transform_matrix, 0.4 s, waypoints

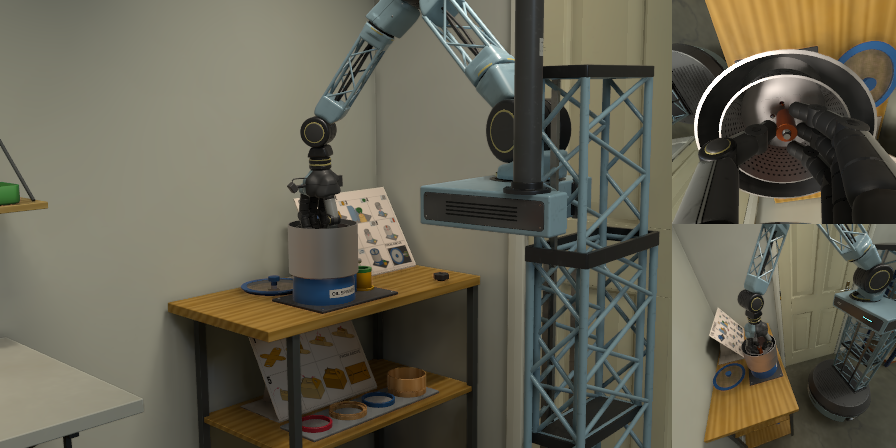R 700 -21 191, 3 -6 -100, 97 -26 4, 23, tips 0 -21 175, 30 15 176, 0 25 178, -30 16 177. Camera -914 1641 569, 68 -72 -15, -73 -68 -2
matrix: 0.260 0.965 0.029 0.700 0.964 -0.258 -0.063 -0.021 -0.053 0.044 -0.998 0.191; gripper: 0.023; thumb: 0.000 -0.021 0.175; index: 0.030 0.015 0.176; middle: 0.000 0.025 0.178; ring: -0.030 0.016 0.177

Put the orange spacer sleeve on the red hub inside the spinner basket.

matrix: 0.261 0.965 0.029 0.700 0.964 -0.258 -0.063 -0.021 -0.053 0.044 -0.998 0.183; gripper: 0.008; thumb: 0.000 -0.013 0.172; middle: 0.000 0.011 0.174
